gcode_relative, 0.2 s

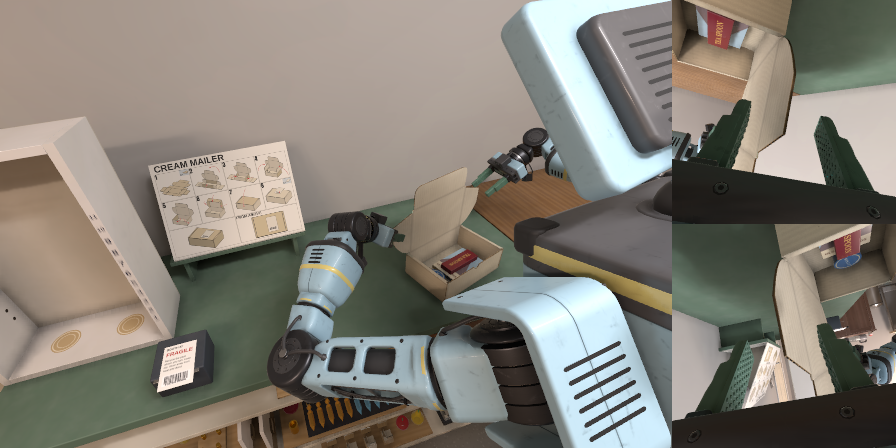R 617 -234 199, 4 82 -57, -100 6 0, 56. L 540 143 198, 36 -73 -58, 90 43 1, 56. Base. Camera -95 500 753, 78 -25 -58, -36 -93 -8

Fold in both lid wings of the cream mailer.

T1 G91 G1 X-0.7 Y16.8 Z-11.7 A0.0 B0.0 C0.0 S31.9
T2 G91 G1 X5.0 Y-16.3 Z-11.3 A-0.1 B0.1 C-0.1 S31.9
